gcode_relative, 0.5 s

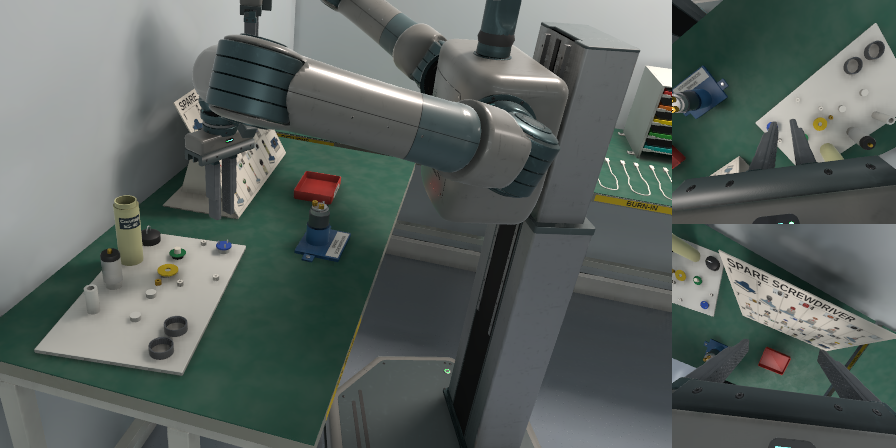R 507 -362 326, 0 0 -100, 0 -100 0, 128. L 541 36 140, 0 0 -100, 68 73 0, 23. Camera 440 1066 701, -10 -87 -49, -99 7 8

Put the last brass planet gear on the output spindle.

T2 G91 G1 X56.1 Y35.6 Z-20.3 A-0.1 B0.2 C48.2 S22.6
